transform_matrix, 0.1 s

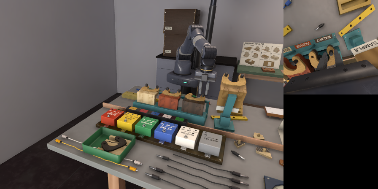R 584 363 170, -1 0 -100, -17 99 1, 24. Base. Camera 1635 667 578, -76 -53 -38, -58 82 1
matrix: -0.986 -0.168 -0.008 0.584 -0.168 0.986 0.004 0.363 0.007 0.005 -1.000 0.170; gripper: 0.024
base: 0.000 0.000 0.000

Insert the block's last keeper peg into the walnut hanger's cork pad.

matrix: -0.986 -0.168 -0.008 0.583 -0.168 0.986 0.003 0.347 0.007 0.005 -1.000 0.188; gripper: 0.028
